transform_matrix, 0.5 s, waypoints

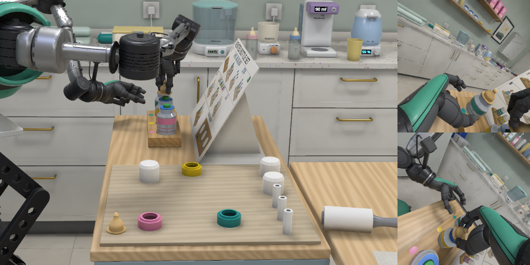R 520 -117 143, 1 0 -100, 17 99 1, 23, tips 16 26 124, 24 64 125, 6 64 125, -10 42 56, -22 42 51. L 504 -5 89, 80 -48 -36, -51 -86 -1, 66, tips 15 -6 124, 24 -87 126, 6 -87 125, -10 -40 66, -22 -39 60. Base. Camera -542 -1703 642, 57 76 -32, 80 -59 2
right matrix: -0.986 0.169 0.006 0.520 0.169 0.986 0.004 -0.117 -0.005 0.005 -1.000 0.143; gripper: 0.023; thumb: 0.016 0.026 0.124; index: 0.024 0.064 0.125; middle: 0.006 0.064 0.125; ring: -0.010 0.042 0.056; little: -0.022 0.042 0.051
left matrix: 0.307 -0.513 0.802 0.504 -0.191 -0.859 -0.476 -0.005 0.932 -0.007 -0.362 0.089; gripper: 0.066; thumb: 0.015 -0.006 0.124; index: 0.024 -0.087 0.126; middle: 0.006 -0.087 0.125; ring: -0.010 -0.040 0.066; little: -0.022 -0.039 0.060
base: 0.000 0.000 0.000

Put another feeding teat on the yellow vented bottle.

right matrix: -0.986 0.169 0.006 0.520 0.169 0.986 0.004 -0.117 -0.005 0.005 -1.000 0.125; gripper: 0.008; thumb: 0.016 0.037 0.121; index: 0.023 0.057 0.123; middle: 0.006 0.060 0.123; ring: -0.010 0.043 0.055; little: -0.021 0.042 0.051
left matrix: 0.307 -0.513 0.802 0.504 -0.191 -0.858 -0.476 -0.005 0.932 -0.007 -0.362 0.089; middle: 0.006 -0.088 0.125; little: -0.021 -0.039 0.059
